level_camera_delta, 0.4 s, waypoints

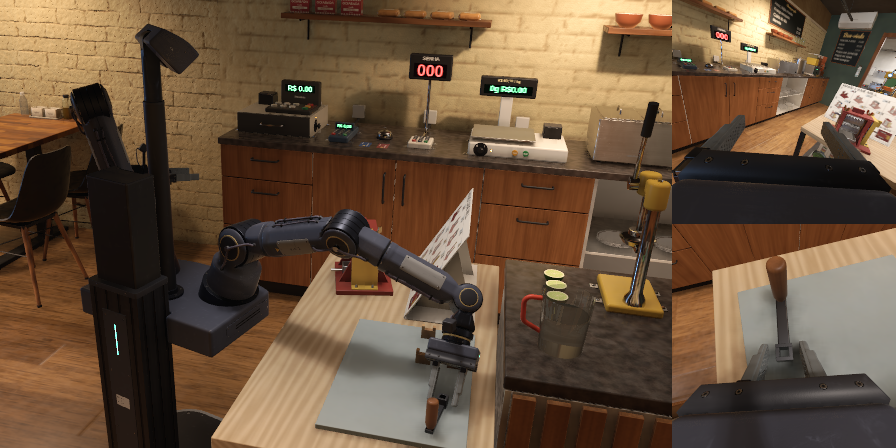R 257 856 1178, -25 77 -59, -92 0 40, 43. L -454 619 2013, 89 7 45, 45 -11 -88, 110. Base. Camera 886, 1 36 93, 100 -3 0

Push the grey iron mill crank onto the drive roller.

R501501500500500500457 L500500500 B500500500
